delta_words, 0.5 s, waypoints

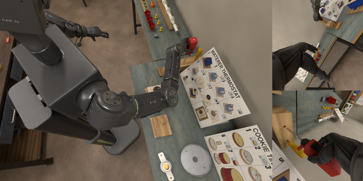R 310 726 611, 92 38 12, -22 24 94, 36, tips 20 12 104, 18 62 107, 3 59 107, -10 56 102, -24 83 88. L -278 701 698, 18 90 40, -97 23 -8, 81, tips 13 11 103, 20 -89 104, 5 -90 105, -8 -34 55, -18 -33 50. Base. Camera 953, -5 92 40, 100 6 0

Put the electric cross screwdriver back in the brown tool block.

R right 2 down 9 away 1 tipaway 0 close 15t497525494i500488498m500491497r499496499l500500500 L right 0t500500500i500500500m500500500r500500500l500500500 B500500500
